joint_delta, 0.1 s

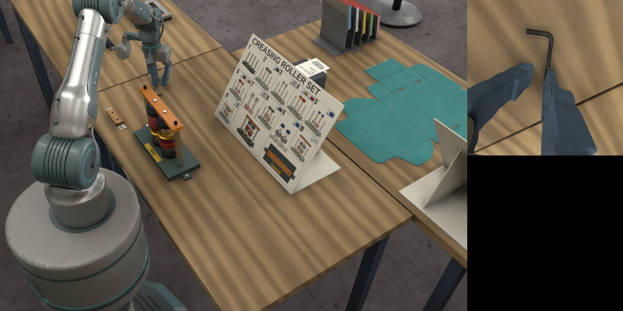R joints -34 47 85 -1 48 6, 551 352 17, -1 -1 -100, -48 88 -1, 19. Torso joints 158. Base. Camera -264 -873 1111, 49 50 -71, 71 -70 0

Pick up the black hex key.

R468483541502478626500 B500500500
